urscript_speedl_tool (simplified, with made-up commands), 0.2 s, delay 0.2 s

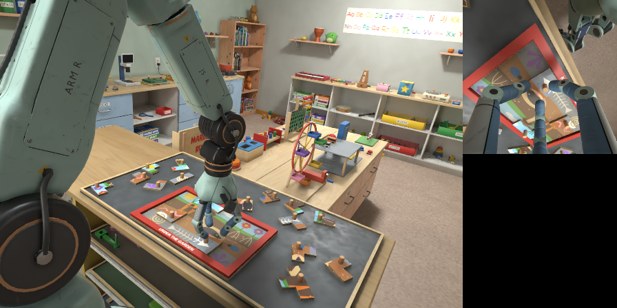R -6 440 590, -1 100 -1, -98 -1 18, 35, tips 0 -26 146, 22 12 146, -22 13 146. Base. Camera 511, 3 39 92, 100 -8 0

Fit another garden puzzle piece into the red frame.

speedl(in_tool([0.053, -0.262, -0.003, 0.02, -0.02, 0.22]), a=5)
rq_move(192)
set_thumb([0.000, 0.000, 0.000])
set_index([0.000, 0.000, 0.000])
set_middle([0.000, 0.000, 0.000])
set_base([0.000, 0.000, 0.00])
